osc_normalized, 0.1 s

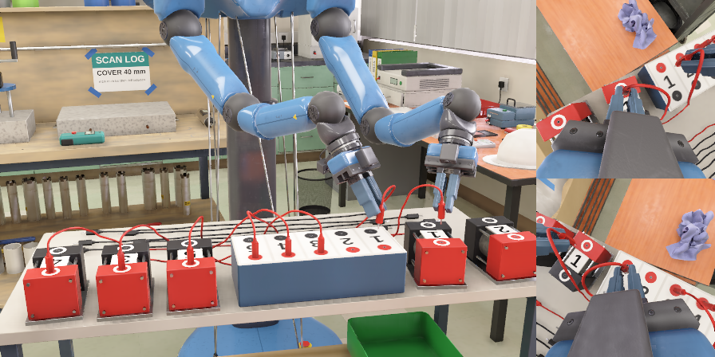R 750 139 1003, 48 33 -81, 60 -80 3, 13. L 749 280 1002, 49 -35 -80, -60 -80 -2, 13. Base. Camera 1793 -228 1399, -95 14 -29, 15 99 -1

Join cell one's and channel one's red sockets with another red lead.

[0.018, 0.013, -0.034, 0.026, -0.012, -0.013, 1.00, 0.015, 0.001, -0.030, -0.020, -0.009, 0.009, 0.99, 0.000, 0.000, 0.000]
